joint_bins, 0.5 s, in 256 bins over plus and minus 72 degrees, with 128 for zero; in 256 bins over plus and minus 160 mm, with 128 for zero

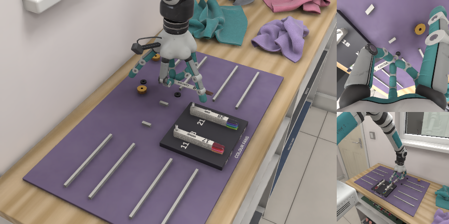R joints 10 51 94 6 36 80, 619 -80 74, 0 6 -100, -8 -99 -6, 11, tips 0 -13 133, 103 -34 137, 7 11 132, -8 12 132, -98 -32 140. Torso joints 753. Base. Camera 301 686 713, 30 -68 -67, -92 -40 1

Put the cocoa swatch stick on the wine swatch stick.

113 118 152 140 114 131 0 128 128 128 123 130 132 129 128 128 128 128 128 128 128 128 128 128 128 128
